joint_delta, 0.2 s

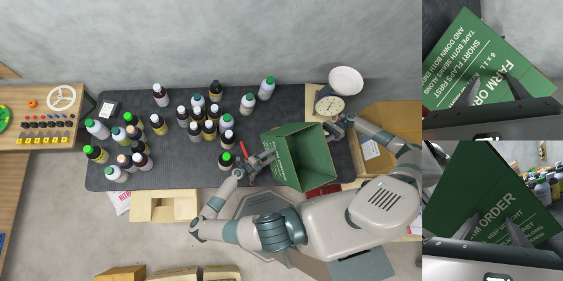R joints 21 56 -49 82 144 -78 99, 428 -255 1010, -18 97 -15, 84 7 -53, 76. L joints 8 40 -53 111 126 -22 15, 415 -11 1012, 25 -96 -8, 41 3 91, 75. Torso joints 930. Base. Camera 171 417 2279, 32 -7 -95, -28 -96 -2

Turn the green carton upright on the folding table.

R551447444407505452584499 L539480465435553487572501 B500500500
